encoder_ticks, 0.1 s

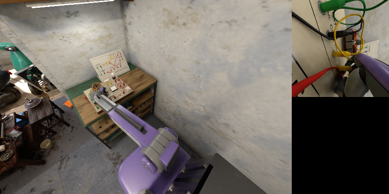R joints -7 78 188 -56 -49 22, 817 -51 906, 3 -68 -73, 100 -2 6, 0, tips 17 39 103, 18 62 104, 6 33 74, -8 29 68, -17 31 59. Torso joints 697. Base. Head -42 50. Camera 13 119 1673, 48 -43 -76, -67 -74 0
1972,2934,188,1411,1493,2293,0,17,39,103,18,62,104,6,33,74,-8,29,68,-17,31,59,697,0,0,2048,1570,2612

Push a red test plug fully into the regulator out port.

1972,2931,189,1410,1493,2293,0,18,44,101,19,56,102,6,32,71,-8,29,64,-16,31,57,697,0,0,2048,1570,2612
